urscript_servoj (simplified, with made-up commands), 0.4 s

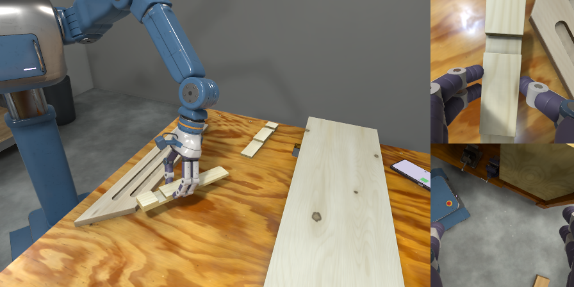R joints 171 60 102 -44 -58 31, 515 -397 210, 24 32 -92, 88 -47 6, 126, tips 0 -75 146, 12 74 147, -12 74 147. L joints 120 13 69 18 -50 -21, 658 251 65, 7 -34 -94, -100 -5 -5, 35, tips 0 25 146, 12 -28 147, -12 -28 146. Torso joints 765. Camera 1152 16 532, -69 49 -53, 56 83 4
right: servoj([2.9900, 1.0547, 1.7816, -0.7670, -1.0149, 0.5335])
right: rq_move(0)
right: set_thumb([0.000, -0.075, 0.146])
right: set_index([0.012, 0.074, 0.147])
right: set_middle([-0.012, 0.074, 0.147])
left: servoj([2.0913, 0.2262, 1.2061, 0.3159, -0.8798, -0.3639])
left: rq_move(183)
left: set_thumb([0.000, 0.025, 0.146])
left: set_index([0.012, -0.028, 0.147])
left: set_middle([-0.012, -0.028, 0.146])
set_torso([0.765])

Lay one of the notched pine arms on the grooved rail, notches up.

right: servoj([2.9895, 1.0548, 1.7824, -0.7688, -1.0137, 0.5347])
left: servoj([2.2982, 0.1442, 1.6158, 0.4502, -0.5824, -0.1910])
left: rq_move(213)
left: set_thumb([0.000, 0.010, 0.141])
left: set_index([0.012, -0.015, 0.144])
left: set_middle([-0.012, -0.018, 0.144])
